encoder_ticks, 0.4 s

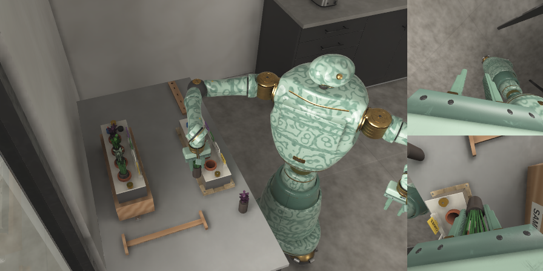R joints 89 64 -82 101 -130 112 -50, 471 -366 165, 1 -1 -100, 76 -65 1, 39. L joints 82 90 -62 126 144 -128 -100, 330 408 242, -1 0 -100, -5 -100 0, 38. Torso joints 351. Base. Camera 1345 172 1438, -60 -35 -72, -50 87 0
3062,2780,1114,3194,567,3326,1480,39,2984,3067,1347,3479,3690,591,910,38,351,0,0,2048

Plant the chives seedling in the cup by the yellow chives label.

3076,2885,1139,3410,586,3377,1566,29,2984,3067,1348,3479,3690,590,910,38,351,0,0,2048
